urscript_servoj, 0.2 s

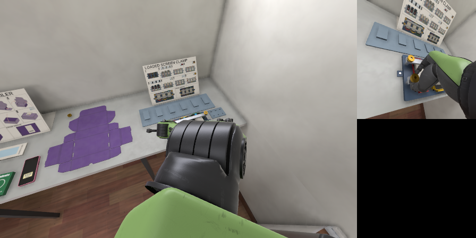R joints -23 40 104 -80 96, 305 -463 73, 0 0 -100, 19 -98 0, 17, tips 15 24 124, 15 70 126, 7 44 71, -10 40 64. Torso joints 855. Base. Head -68 53. Camera 78 -70 803, 23 -56 -79, -93 -37 0
servoj([-0.3969, 0.7057, 1.8195, -1.3911, 1.6767])
rq_move(209)
set_thumb([0.015, 0.024, 0.124])
set_index([0.015, 0.070, 0.126])
set_middle([0.007, 0.044, 0.071])
set_ring([-0.010, 0.040, 0.064])
set_torso([0.855])
set_base([0.000, 0.000, 0.0000])
set_head([-1.1908, 0.9181])

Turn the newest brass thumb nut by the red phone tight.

rq_move(207)
set_thumb([0.015, 0.025, 0.124])
set_middle([0.007, 0.044, 0.074])
set_ring([-0.010, 0.040, 0.065])
set_base([0.000, 0.000, 0.0005])
set_head([-1.1882, 0.9181])
